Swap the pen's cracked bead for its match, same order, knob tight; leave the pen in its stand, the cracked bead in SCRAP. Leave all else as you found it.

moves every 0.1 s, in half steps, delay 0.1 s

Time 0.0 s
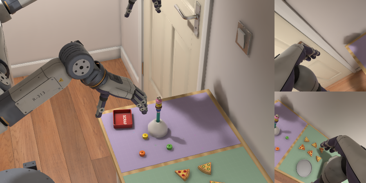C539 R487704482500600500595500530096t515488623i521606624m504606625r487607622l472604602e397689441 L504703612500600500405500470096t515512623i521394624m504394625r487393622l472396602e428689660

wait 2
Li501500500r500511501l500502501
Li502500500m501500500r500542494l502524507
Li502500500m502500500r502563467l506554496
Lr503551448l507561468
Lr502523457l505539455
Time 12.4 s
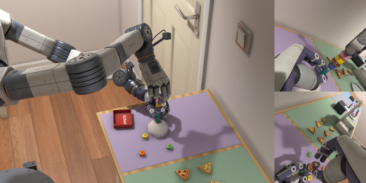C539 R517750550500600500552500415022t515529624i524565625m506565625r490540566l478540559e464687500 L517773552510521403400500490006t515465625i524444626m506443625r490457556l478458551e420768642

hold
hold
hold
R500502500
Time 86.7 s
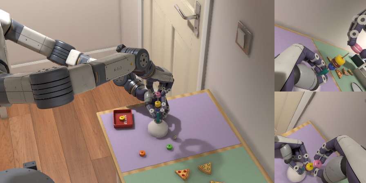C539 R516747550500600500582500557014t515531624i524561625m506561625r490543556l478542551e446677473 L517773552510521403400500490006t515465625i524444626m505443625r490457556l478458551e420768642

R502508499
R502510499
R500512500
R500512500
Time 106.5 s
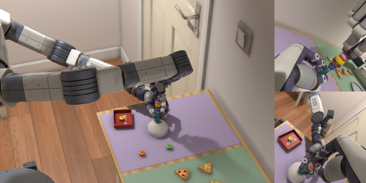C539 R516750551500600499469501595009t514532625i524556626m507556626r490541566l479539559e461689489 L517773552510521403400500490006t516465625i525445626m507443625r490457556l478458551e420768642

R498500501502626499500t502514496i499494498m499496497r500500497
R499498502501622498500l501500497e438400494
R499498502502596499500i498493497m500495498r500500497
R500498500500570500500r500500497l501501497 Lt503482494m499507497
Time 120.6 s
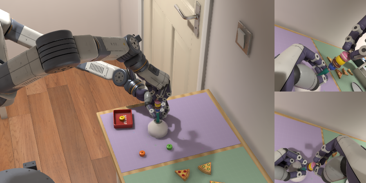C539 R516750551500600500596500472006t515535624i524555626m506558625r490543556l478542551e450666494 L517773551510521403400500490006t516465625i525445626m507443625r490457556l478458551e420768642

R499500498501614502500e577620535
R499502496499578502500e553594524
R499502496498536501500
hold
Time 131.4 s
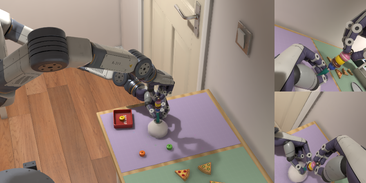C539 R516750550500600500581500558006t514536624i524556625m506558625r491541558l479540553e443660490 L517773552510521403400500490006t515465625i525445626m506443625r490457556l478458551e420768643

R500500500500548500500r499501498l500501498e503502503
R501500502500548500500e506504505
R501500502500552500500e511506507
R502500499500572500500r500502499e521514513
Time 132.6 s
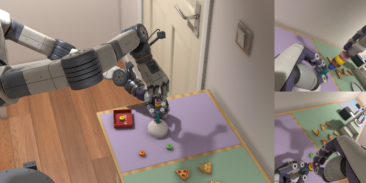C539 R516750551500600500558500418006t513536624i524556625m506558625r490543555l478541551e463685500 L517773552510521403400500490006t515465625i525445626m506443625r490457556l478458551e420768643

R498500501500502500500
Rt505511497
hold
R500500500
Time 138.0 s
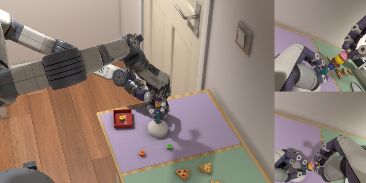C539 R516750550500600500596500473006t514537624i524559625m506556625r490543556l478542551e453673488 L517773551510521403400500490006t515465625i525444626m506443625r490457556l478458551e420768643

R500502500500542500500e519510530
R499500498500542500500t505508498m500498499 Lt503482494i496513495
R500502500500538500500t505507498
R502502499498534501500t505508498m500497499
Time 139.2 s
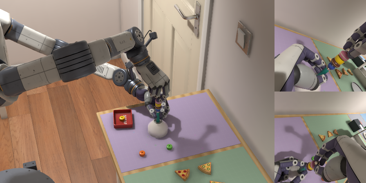C539 R516750551500600500578500438005t514537624i524558625m506556625r490543556l478542551e458675497 L517773552510521403400500490006t515465625i524444626m506443625r490457556l478458551e420768643

Rt500498500i500502500m500502500 Lt500502500i500498500m500498500
Rt500496500i500504500m500505500 Lt500504500i500496500m500496500
Rt501490500i500510500m500511500r500499502l500499501 Lt500508499i500489499m500491499r500501502l500501501
Rt501488500i500512500m500512500r500497503l500498504 Lt500512499i499485499m500489500r500502504l500501504
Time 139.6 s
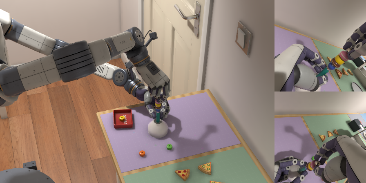C539 R516751550500600500578500438012t513534624i524562625m506559625r490543556l478542551e458675498 L517773552510521403400500490013t515468625i524441626m506439625r490457556l478458551e420768643

Rt501491500i500507500r500498506l500499503 Lt500508500i500490499m500492500r501503505l500501503
Rt501496500r500500504l501499505 Li500496499r500501506l501501505
Rr500500503 Li500501500
Rr500500502l500500503 Lt500499500r500500504l500500503
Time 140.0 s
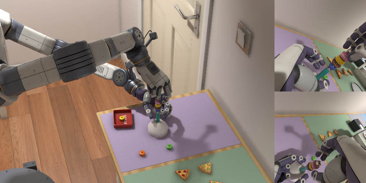C539 R516751551500600500578500438032t515524624i524571625m506570625r490541562l479540556e458675498 L517773552510521403400500490033t515477625i524429625m506430625r490460562l478460556e420768643

R500494500500498500500r500500502l500500502 L500498506l500500502
R500482500500492500500r500500502l500500502 L498496521r500500502
R498464499500482500500r500500502 L496492537
R491444498500472500500r500500502 L494488550r500500501l501500501
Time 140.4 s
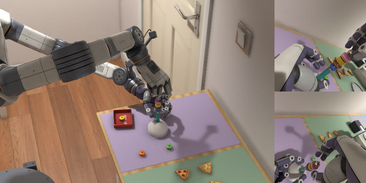C539 R516749551500600500580500440032t515523624i524570625m506570625r490541564l478540559e457674497 L517773554510521403400500490032t515476624i523430625m506430625r490460565l478460558e420768644

R480434496500464500500 L493480554
R466434491500458500500r500499501 L495472558
R457442488500456500500 L493460559l500501501
R455446489501458502500 L492446563
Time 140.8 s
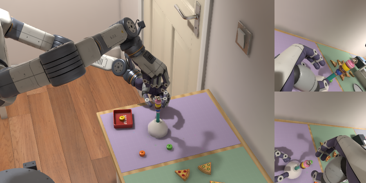C539 R511736549500600499593499464032t515523624i524570625m506570625r490540566l478540559e449670485 L515768566510521403401500490032t515476624i523430625m506430625r490460566l479461559e417767654

R460454491501462502500 L494440562
R469464493500472500500 L495450552
R480478496500482500500 L497468532
R491492498500492500500
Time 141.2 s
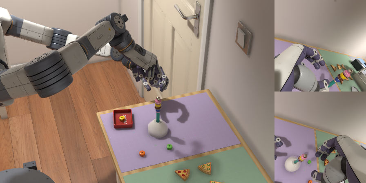C539 R505729548500600500598500483032t515523624i524570625m506570625r490540566l478540559e444670478 L514759575510521403401500490032t515476624i523430625m506430625r490460566l479461560e416764661

R498498499 L501496504
hold
hold
R500500500
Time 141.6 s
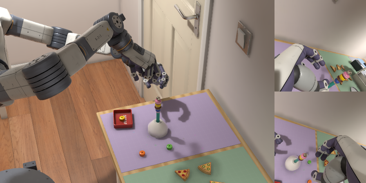C539 R504728548500600500599500485032t515523624i524570625m506570625r490540566l478540559e443671476 L515758576510521403400500490032t515476624i523430625m506430625r490460566l479461560e416764662

hold
hold
hold
hold
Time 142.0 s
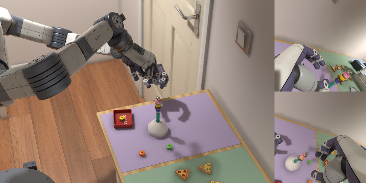C539 R504728548500600500599500485032t515523624i524570625m506570625r490540566l478540559e443671476 L515758576510521403400500490032t515476624i523430625m506430625r490460566l479461560e416764662

hold
hold
hold
hold
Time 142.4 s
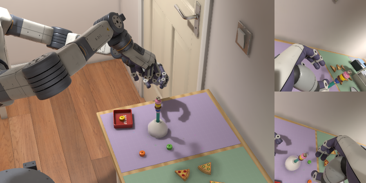C539 R504728548500600500599500485032t515523624i524570625m506570625r490540566l478540559e443671476 L515758576510521403400500490032t515476624i523430625m506430625r490460566l479461560e416764662

done
